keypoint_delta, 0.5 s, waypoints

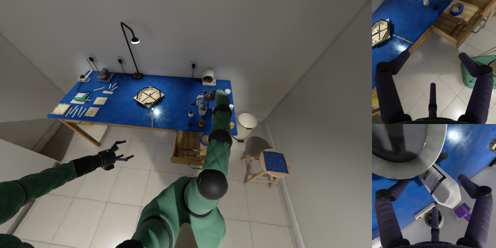R 158 881 877, -43 77 47, -90 -32 -29, 102. L -350 717 291, 51 63 58, 81 -12 -57, 102. Camera 1721, 0 83 56, 100 0 0

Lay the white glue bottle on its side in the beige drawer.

R488520514501500501501500501 L500500500500500500500500500
